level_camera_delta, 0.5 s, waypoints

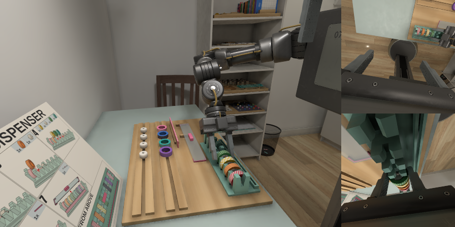R 150 337 479, 7 82 -57, 99 0 13, 44. L 226 -2 262, 0 100 0, -6 0 100, 110. Camera 389, -1 37 93, 100 4 0

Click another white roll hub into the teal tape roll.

R500499500501500500515 L500500500
